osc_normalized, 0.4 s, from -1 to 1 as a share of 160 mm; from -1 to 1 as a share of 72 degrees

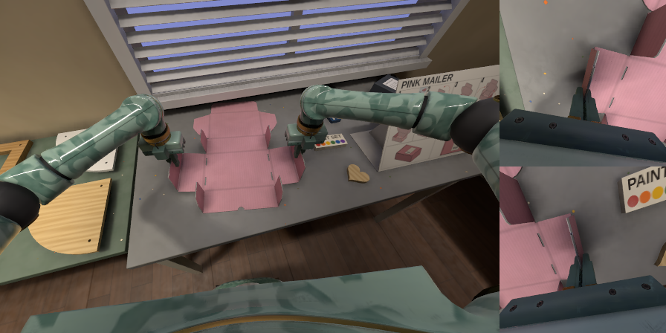R 518 -212 67, 0 1 -100, -2 -100 -1, 2. L 525 201 67, 1 -1 -100, -2 -100 1, 2. Base. Head -6 56. Camera 152 -8 563, 55 -6 -83, -11 -99 0

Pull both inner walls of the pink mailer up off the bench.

[-0.136, 0.076, 0.188, 0.000, 0.000, 0.000, 0.99, -0.140, -0.074, 0.175, 0.000, 0.000, 0.000, 0.99, 0.000, 0.000, 0.000, 0.000, 0.000]
